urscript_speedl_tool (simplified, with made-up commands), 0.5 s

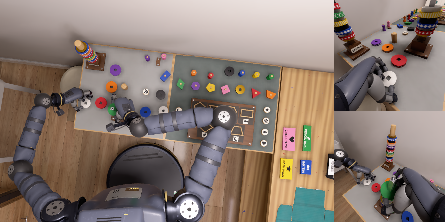R -227 1264 95, -47 87 -11, -19 2 98, 33, tips 16 14 110, 15 79 111, 6 45 63, -10 42 56, -22 42 51. L -395 1460 140, 36 87 -33, -67 0 -74, 27, tips 17 -18 107, 17 -76 108, 6 -44 74, -10 -40 66, -21 -40 59. Base. Camera 1458, 0 100 7, 100 0 0

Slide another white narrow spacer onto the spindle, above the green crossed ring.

right: speedl(in_tool([-0.042, 0.001, 0.075, 0.00, 0.00, 0.00]), a=5)
right: rq_move(207)
right: set_thumb([0.000, 0.000, 0.000])
right: set_index([0.000, 0.000, 0.000])
right: set_middle([0.000, 0.000, 0.000])
right: set_ring([0.000, 0.000, 0.000])
right: set_little([0.000, 0.000, 0.000])
left: speedl(in_tool([0.000, 0.000, 0.000, 0.00, 0.00, 0.00]), a=5)
left: rq_move(226)
left: set_thumb([-0.001, -0.012, -0.003])
left: set_index([0.001, 0.015, -0.007])
left: set_middle([0.000, 0.000, -0.010])
left: set_ring([0.000, 0.000, -0.011])
left: set_little([0.001, 0.000, -0.007])
set_base([0.000, 0.000, 0.000])
